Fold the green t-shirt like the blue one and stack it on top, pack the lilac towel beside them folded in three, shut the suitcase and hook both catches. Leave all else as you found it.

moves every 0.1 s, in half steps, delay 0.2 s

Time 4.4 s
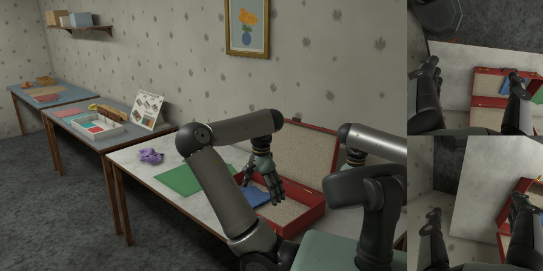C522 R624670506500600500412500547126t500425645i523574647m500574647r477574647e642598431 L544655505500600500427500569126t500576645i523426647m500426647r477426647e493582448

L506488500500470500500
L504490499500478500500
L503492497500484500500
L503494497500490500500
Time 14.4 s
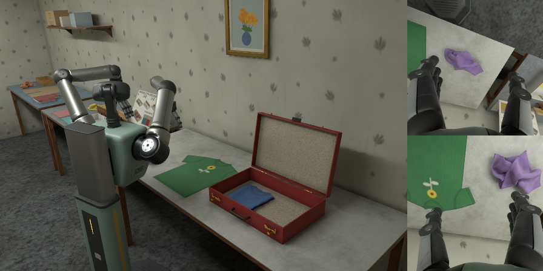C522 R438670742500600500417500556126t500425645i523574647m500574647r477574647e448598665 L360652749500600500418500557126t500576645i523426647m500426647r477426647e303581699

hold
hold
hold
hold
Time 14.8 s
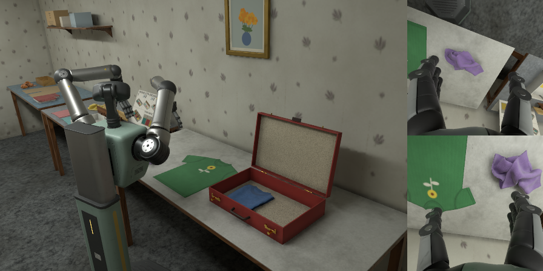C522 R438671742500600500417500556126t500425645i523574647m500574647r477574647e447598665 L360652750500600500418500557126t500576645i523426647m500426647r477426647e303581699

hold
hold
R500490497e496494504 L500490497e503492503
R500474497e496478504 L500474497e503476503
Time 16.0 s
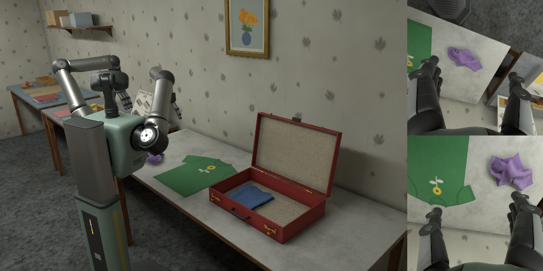C522 R438655742500600500417500556126t500425645i523574647m500574647r477574647e447583665 L360637749500600500418500557126t500576645i523426647m500426647r477426647e303566699

hold
hold
R504500496500494500500t500501500i500499500m500499500r500499500
R508504497501488501500t500505500i500495500m500495500r500495500
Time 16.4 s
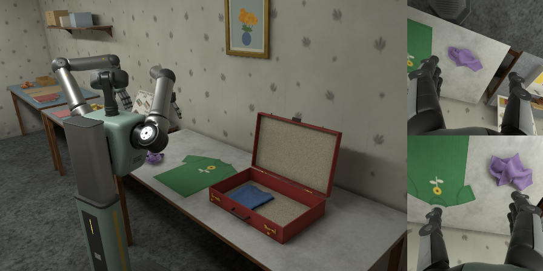C522 R438656742500600500417500556126t500425645i523574647m500574647r477574647e447583665 L360638749500600500418500557126t500576645i523426647m500426647r477426647e303566699

R513508496501484501500t500508500i500492500m500492500r500492500
R518512495501478499500t500510500i500490500m500490500r500490500
R523516497501472499500t500510500i500490500m500490500r500490500
R523518497500466500500t500508500i500490500m500490500r500490500e511498497
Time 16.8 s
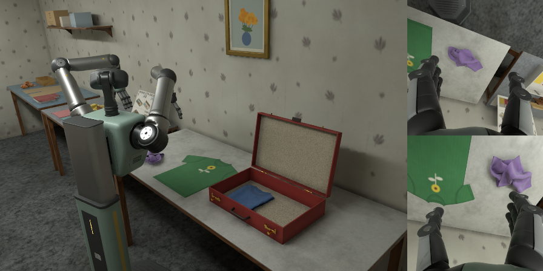C522 R440657742500600500412500548119t500431645i523567647m500567647r477567647e450583664 L360637749500600500418500557126t500576645i523426647m500426647r477426647e303566699

R524520495500464500500t500507499i500490499m500490499r500490499e511498497 L500498497
R525520497500464500500t500506499i500489499m500489499r500489499e511502497
R527520498500464500500t500506500i500489500m500489500r500489500
R525518497500464500500t500507499i500489500m500489500r500489500
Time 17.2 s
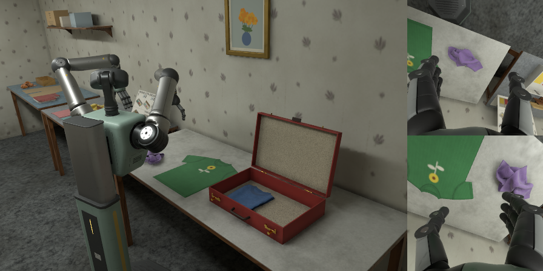C522 R445662742500600500403500524096t500440645i523554647m500554647r477554647e453583663 L360637749500600500418500557126t500576645i523426647m500426647r477426647e303566699

R525520497500464500500t500508499i500489500m500489500r500489500
R525520497501464501500t500509500i500495500m500495500r500495500
R525520497501464501500t500510500i500495500m500495500r500495500
R525520497501464499500t500510500
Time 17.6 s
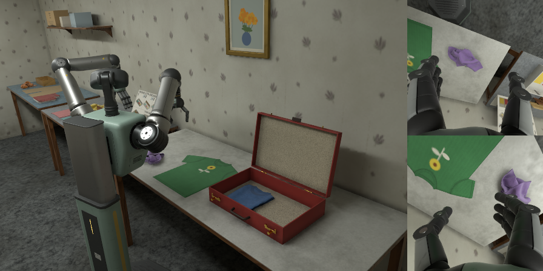C522 R451666743500600500400500497076t500448645i523541646m500541646r477541646e456583663 L360637749500600500418500557126t500576645i523426647m500426647r477426647e303566699

R525520497501464499500t500501500e513514507
R525520497500464500500t500513499i500491499m500491499r500491499e517518508
R525520497500464500500t500502500i500499500m500499500r500499500e516518510
R525518497500464500500t500503500i500500501m500500501r500500501e516518510
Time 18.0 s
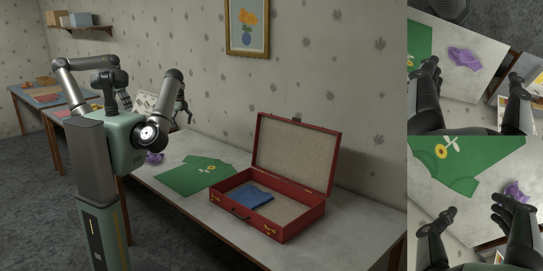C522 R456671743500600500405500470065t500455645i523538646m500538646r477538646e459585663 L360637749500600500418500557126t500576645i523426647m500426647r477426647e303566699

R525520497500464500500t500500501i500504500m500504500r500504500e516520510
R525520497500464500500t500501500i500502500m500502500r500502500e514518508
R525520497501464499500t500501500e514520508
R525518497501464499500e514520508
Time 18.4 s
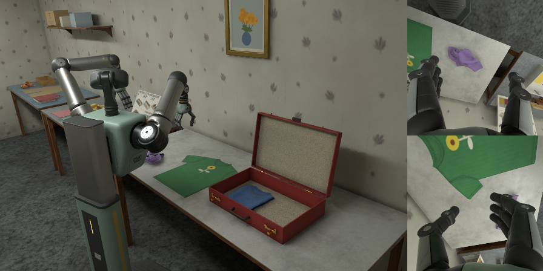C522 R462676743500600500416500445060t500460645i523537647m500537647r477537647e463588664 L360637749500600500418500557126t500576645i523426647m500426647r477426647e303566699

R525520497500464500500e513520507
R525520497500464500500e511520508
R525520497500464500500e511520508
R524520498500464500500e513520507
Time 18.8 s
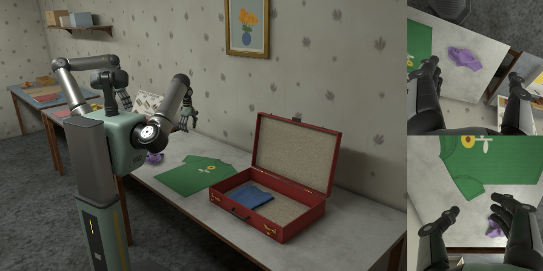C522 R467680743500600500434500425060t500460645i523537646m500537646r477537646e467592665 L360637749500600500418500557126t500576645i523426647m500426647r477426647e303566699

R525520497500464500500e513522507
R525520497500464500500e513522507
R525518497501464499500e511522508
R525520497501464499500e511522508
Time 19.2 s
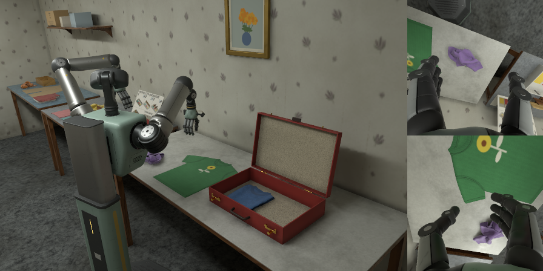C522 R473685743500600500457500410060t500460645i523537646m500537646r477537646e470596666 L360638749500600500418500557126t500576645i523426647m500426647r477426647e303566699

R525520497500464500500e511524508
R525520497500464500500e509524508
R524520498500464500500e507524507
R525520497500464500500e509524508
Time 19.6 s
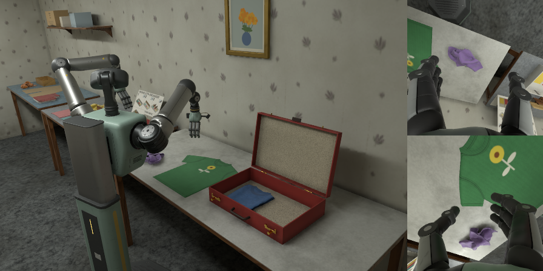C522 R478690743500600500484500401060t500460645i523537646m500537646r477537646e473600667 L360637749500600500418500557126t500576645i523426647m500426647r477426647e303566699

R525520497500464500500e510524507
R525520497500464500500e507524507
R525520497500464500500e506524506
R525518497501464499500e507524507
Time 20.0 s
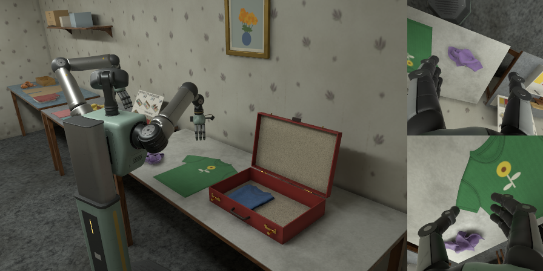C522 R483695744500600500511500401060t500460645i523537646m500537646r477537646e475604668 L360637749500600500418500557126t500576645i523426647m500426647r477426647e303566699

R525520497500462500500e506524506
R525520497500464500500e504524507
R524520498500464500500e504528507
R524520498500464500500e504530507
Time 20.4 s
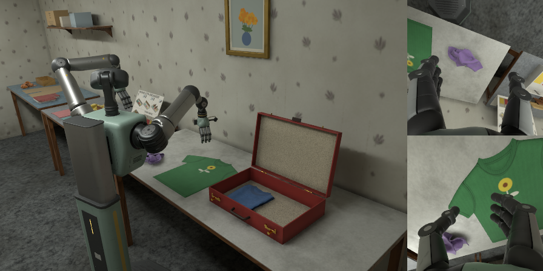C522 R489699744500600500538500407060t500460645i523537646m500537646r477537646e477608669 L360637749500600500418500557126t500576645i523426647m500426647r477426647e303566699

R521516495500470500500e503528508
R518514495500474500500e502524507
R514508497501480499500e499518507
R508508497501486499500e499518507
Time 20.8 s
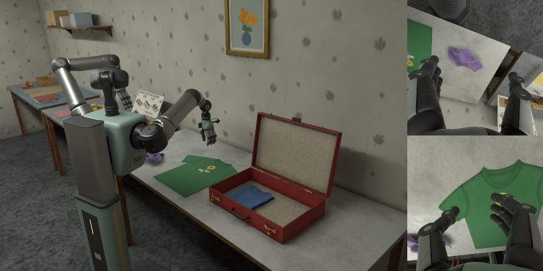C522 R494703744500600500559500420060t500460645i523537646m500537646r477537646e478613670 L360637750500600500418500557126t500576645i523426647m500426647r477426647e303566699

hold
hold
hold
hold
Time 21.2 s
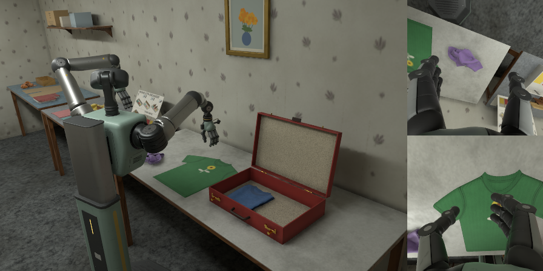C522 R496705744500600500566500425060t500460645i523537646m500537646r477537646e479615670 L360637749500600500418500557126t500576645i523426647m500426647r477426647e303566699

hold
R498498493
R500496492
hold
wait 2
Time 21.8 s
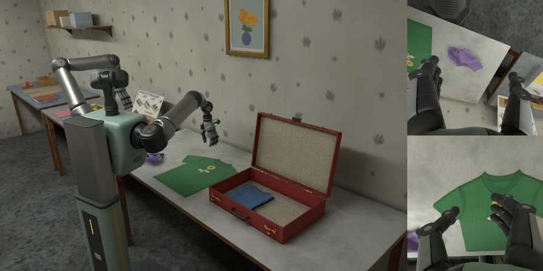C522 R495705744500600500566500425060t500460645i523537646m500537646r477537646e480614670 L360637749500600500418500557126t500576645i523426647m500426647r477426647e303566699

hold
L499496496
L497496497501500499500
L493494499501500496500
R499498496 L487492499501500496500
L484492499503500494500
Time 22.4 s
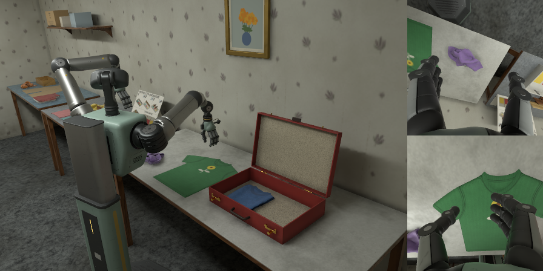C522 R496705744500600500566500425060t500460645i523537646m500537646r477537646e480614670 L359637750501600500418501557126t500576645i523426647m500426647r477426647e301567699

L484490499504500493500e483506489
L483488500503500491500e480506486
L480488500503500491500e474510486
L477490500504500490500e467516488
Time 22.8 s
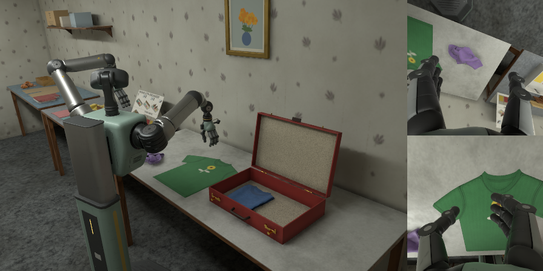C522 R495705744500600500566500425060t500460645i523537646m500537646r477537646e480614670 L356635750506600502418504557126t500576645i523426647m500426647r477426647e296568696

L476490499504502487500e464520485
L474488498505502486500e461522482
L474490498505502486500e459524485
L474492498504502484500e457528487
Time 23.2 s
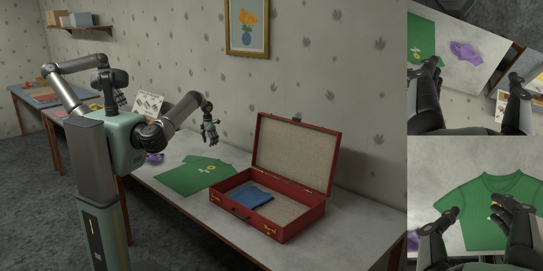C522 R495705744500600500566500425060t500460645i523537646m500537646r477537646e480614670 L351633751516599505419510558126t500576645i523426647m500426647r477426647e288573692

L474494498505504483500e456534485
L477494498507506481500e456540485
L480496498505506480500e456544488
L484498496505508480500e459546491
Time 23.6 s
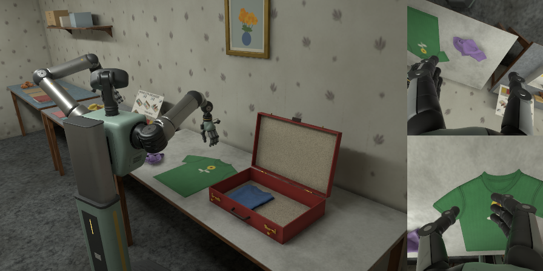C522 R495705743500600500566500425060t500460645i523537646m500537646r477537646e480614670 L346632751529595508423518561126t500576645i523426647m500426647r477426647e277581688

L487500496508510480500e459550494
L493500496509512479500e459556497
L497500494508512477500e463560501
L503502494508514477500
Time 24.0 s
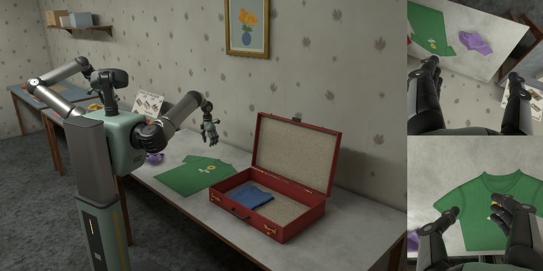C522 R495704743500600500566500425060t500460645i523537646m500537646r477537646e480614670 L344632751545589510431527567126t500576645i523426647m500426647r477426647e267592685

L508502494509516479500
L517500494511518480500
L524498492512520479500
L528496491514522477500e485568527
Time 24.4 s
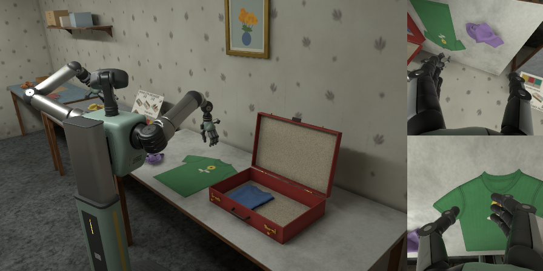C522 R495704743500600500566500425060t500460645i523537646m500537646r477537646e479615670 L346633751560579510445532577126t500576645i523426647m500426647r477426647e261606686

L534494491514522480500e489566534
L541494489515524481500e498560540
L548498488511524483500e504556545
L555502486507522484500e511552552
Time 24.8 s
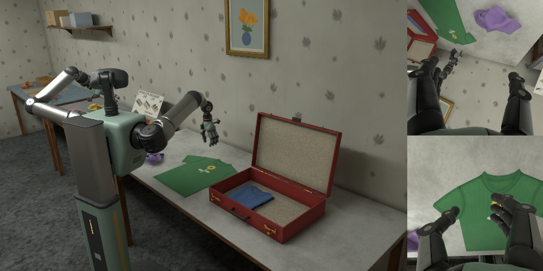C522 R495704743500600500566500425060t500460645i523537646m500537646r477537646e480614670 L353632749573568506464531588126t500576645i523426647m500426647r477426647e258620692

L561504486505522486500e517548558
L565500482507522487500e525538557
L567498479508524491500e530526562
L570494473510524493500e535518562
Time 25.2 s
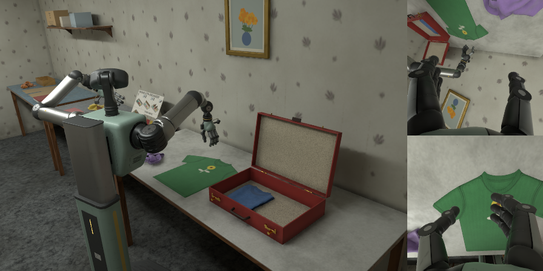C522 R495704744500600500566500425060t500460645i523537646m500537646r477537646e480614670 L366632747580559496483529594126t500576645i523426647m500426647r477426647e261630704

L569492469510524496500e537510560
L567490465511524497500
L566488463513522498500
L561488462516522501500e543486550
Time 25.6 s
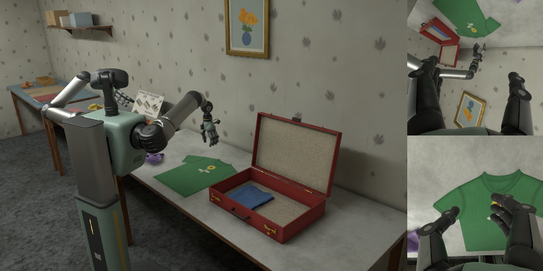C522 R495705744500600500566500425060t500460645i523537646m500537646r477537646e480614669 L381631741581557485502522598126t500576645i523426647m500426647r477426647e269632717

L559498462511518505500e545472543
L560526469500508517500e546462542
L556562479485496530500e555462544
L548580491477486539500e560460544
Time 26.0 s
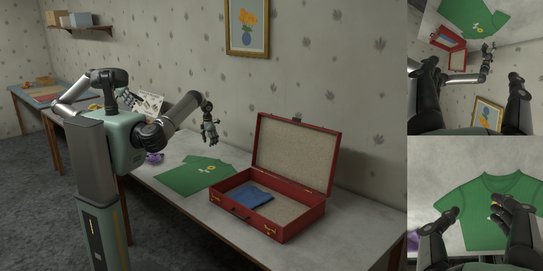C522 R495704743500600500566500425060t500460645i523537646m500537646r477537646e480614669 L394633734575563479513516598126t500576645i523426647m500426647r477426647e279627727

L537586494478480540500e559462537
L524586495484478543500e560460533
L513578496489478540500e557458524
L504572499494476538500e554458519
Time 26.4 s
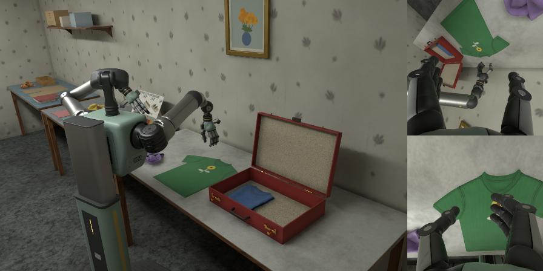C522 R495705744500600500566500425060t500460645i523537646m500537646r477537646e480614669 L402651733556579477493533594126t500576645i523426647m500426647r477426647e291619735

L496566501498476537500e550460515
L490562507501476537500e551460513
L485556510504478534500e550460509
L480548512505478532500e543462505
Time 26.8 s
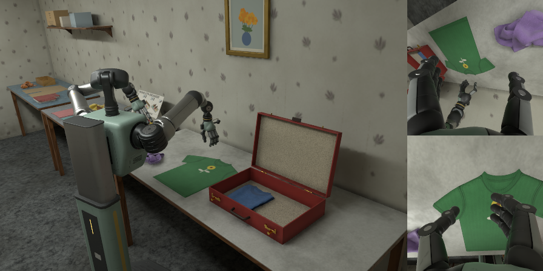C522 R495704744500600500566500425060t500460645i523537646m500537646r477537646e480614669 L401667734536592482467530590126t500576645i523426647m500426647r477426647e302610738

L478540515506478528500e540466502
L476534513508480524500e535470501
L475528515509482522500e534470499
L475524515509484520500e532474498
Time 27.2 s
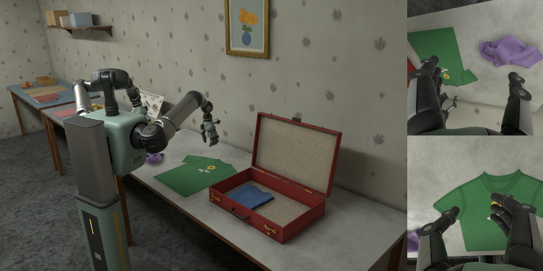C522 R495704744500600500566500425060t500460645i523537646m500537646r477537646e480614669 L396677738518598490448518584126t500576645i523426647m500426647r477426647e309603738

L479518513507486518500e527478498
L480512512507488515500e524482498
L483510509506490511500e518484498
L486506506506492508500e516488498
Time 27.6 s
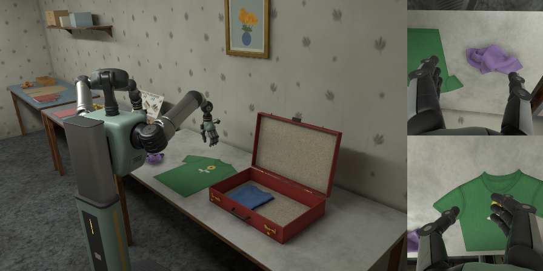C522 R495705744500600500566500425060t500460645i523537646m500537646r477537646e480614669 L390681742505600497438505578126t500576645i523426647m500426647r477426647e314598738

L489502503504494507500e514492500
Le510496501
L500500497
hold
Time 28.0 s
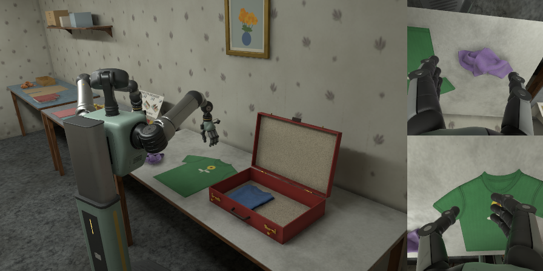C522 R495704744500600500566500425060t500460645i523537646m500537646r477537646e480614669 L388682743500600500434500575126t500576645i523426647m500426647r477426647e316596737

hold
hold
L505498489t500496500i500504500m500504500r500504500
R501500496 L514500477t500493500i500507500m500507500r500507500e518484495
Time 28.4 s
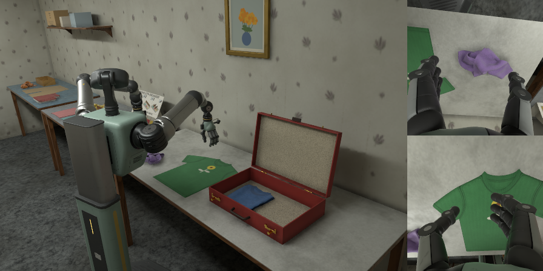C522 R495705744500600500566500425060t500460645i523537646m500537646r477537646e480614669 L388683743500600500434500575126t500576645i523426647m500426647r477426647e316596737

R501502496e495518509 L521504467t500490500i500509500m500509500r500509500e527474492
R500504494e495520509 L526506458t500490500i500510500m500510500r500510500e532480495
R500506494 L533510448t500491500i500510500m500510500r500510500
R499506496 L537514441t500492500i500511500m500511500r500511500
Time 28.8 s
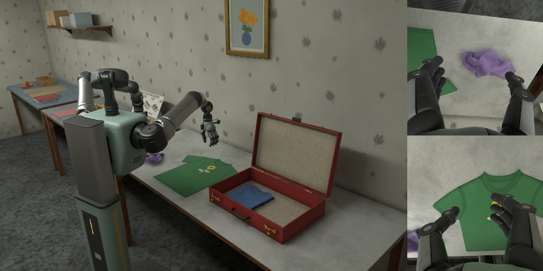C522 R496705744500600500566500425060t500460645i523537646m500537646r477537646e480616670 L392684737500600500434500575112t500566645i523436647m500436647r477436647e321592736

R499508496 L540518438t500494500i500511500m500511500r500511500
R499510496 L538522440t500494500i500511500m500511500r500511500
R500510494 L537524441t500494500i500511500m500511500r500511500
R500510494 L534524444t500492499i500511500m500511500r500511500
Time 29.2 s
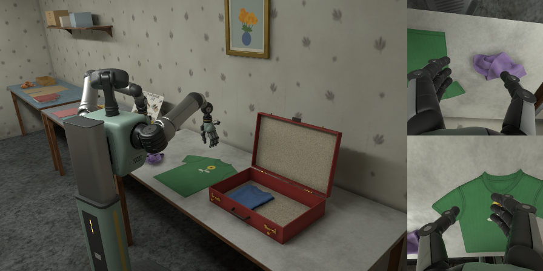C522 R495707743500600500566500425060t500460645i523537646m500537646r477537646e480617670 L400688725499600500434500575091t500558646i523449647m500449647r477449647e331591738

R499512496 L534526444t500491499i500505500m500505500r500505500
R497514497 L533528446t500491500i500505500m500505500r500505500
R500516497 L533530448t500490500i500504500m500504500r500504500
R500516497 L532532450t500494500i500500499m500500499r500500499
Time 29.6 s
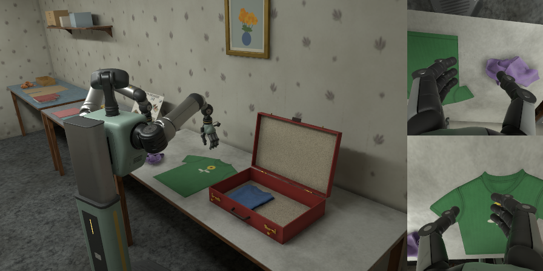C522 R495710743500600500566500425060t500460645i523537646m500537646r477537646e481618670 L407694714499600500434499575074t500549645i523458647m500458647r477458647e344592739

R499514496 L530532451t500493499i500505499m500505499r500505499
R499516496 L529532453t500501500i500501500m500501500r500501500
R499516496 L527534454t500498500
R499518496 L526536456t500495500i500502500m500502500r500502500
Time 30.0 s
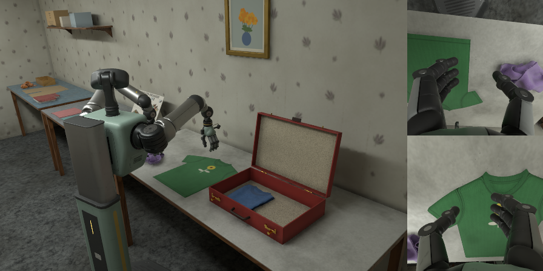C522 R495714743500600500566500425060t500460645i523537646m500537646r477537646e481621670 L414701704499600500434499575063t500543645i523462646m500462646r477462646e358596738

R499518496 L525538457t500482497i500509499m500509499r500509499
R499520496 L525538457t500498500i500500501m500500501r500500501e556524490
R497520497 L523544459t500502500i500498500m500498500r500498500e558528489
R499524496e493530510 L522548463e555534489
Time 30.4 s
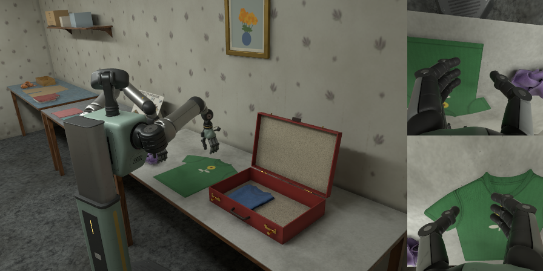C522 R495718743500600500566500425060t500460645i523537646m500537646r477537646e481622670 L419709696499600500434499575051t500535644i523466646m500466646r477466646e369600737

R499526496e493538510 L521552464i500498500m500498500r500498500e552538489
R497528497 L521552467e551538485
R497526497500500500500 L518548470
R499520496 L512542476
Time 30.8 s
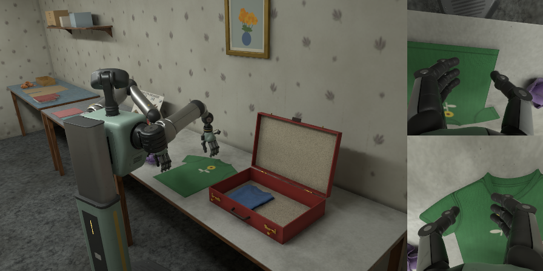C522 R495724743500600500566500425060t500460645i523537646m500537646r477537646e482629671 L425721688499600500434499575059t500539645i523462647m500462647r477462647e384608733

R499514496 L508530483
R497510497 L504520487
L501510493
R497500497
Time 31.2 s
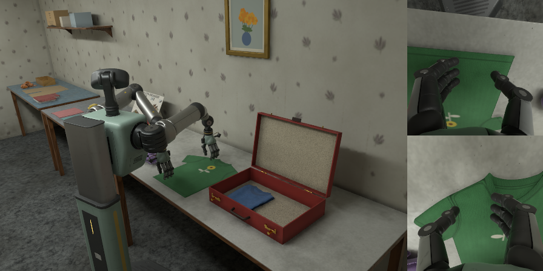C522 R495728743500600500566500425060t500460645i523537646m500537646r477537646e481631672 L427728684499600500434499575060t500540645i523462647m500462647r477462647e390614731

hold
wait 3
L499500501
hold
hold
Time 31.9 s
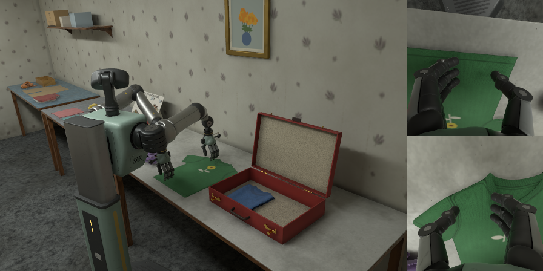C522 R495728743500600500566500425060t500460645i523537646m500537646r477537646e481631672 L427729684500600500434499575060t500540645i523462647m500462647r477462647e390615731

hold
R497500497 L497500500
R497504497 L496504501
R499508499 L496508504
R499508499 L496510507
R497508500 L495510509
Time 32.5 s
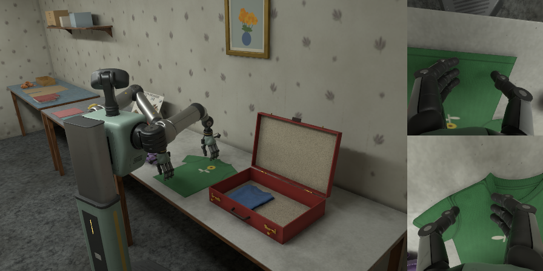C522 R495729743500600500566500425060t500460645i523537646m500537646r477537646e481632672 L427729685500600500434500575060t500540645i523462647m500462647r477462647e390616731

R497510500 L495512509
R496508499 L494510506
R497506497 L497504503
L497500500
